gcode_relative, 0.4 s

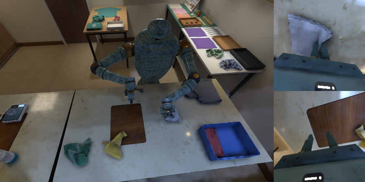R 458 -241 150, 0 0 -100, 100 1 0, 44. L 558 59 25, 1 21 -98, 1 -98 -21, 9. Base. Camera 1016 -236 981, -61 5 -79, 8 100 -1

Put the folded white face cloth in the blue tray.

T2 G91 G1 X-0.7 Y0.7 Z11.7 A0.0 B0.0 C0.0 S4.3
